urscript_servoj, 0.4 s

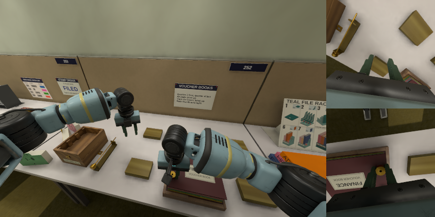R joints 98 8 -80 94 72 -99 -103, 447 32 869, 0 0 -100, -11 99 0, 24. L joints 114 42 -86 83 88 -92 -112, 581 272 929, 0 -1 -100, 45 -89 1, 40. Torso joints 406. Base. Head 12 31. Camera 201 19 1335, 84 18 -52, 21 -98 0
servoj([1.7190, 0.1332, -1.3894, 1.6378, 1.2612, -1.7253, -1.8029]) # right
rq_move(199) # right
servoj([1.9905, 0.7344, -1.5027, 1.4540, 1.5358, -1.5993, -1.9602]) # left
rq_move(161) # left
set_torso([0.406])
set_base([0.000, 0.000, 0.0000])
set_head([0.2101, 0.5416])

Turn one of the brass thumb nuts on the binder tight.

servoj([1.6514, 0.1237, -1.3154, 1.6392, 1.1889, -1.7886, -0.9460]) # right
rq_move(254) # right
servoj([1.9932, 0.7328, -1.5019, 1.4530, 1.5362, -1.6016, -1.9596]) # left
set_base([0.000, 0.000, -0.0001])
set_head([0.2120, 0.5393])
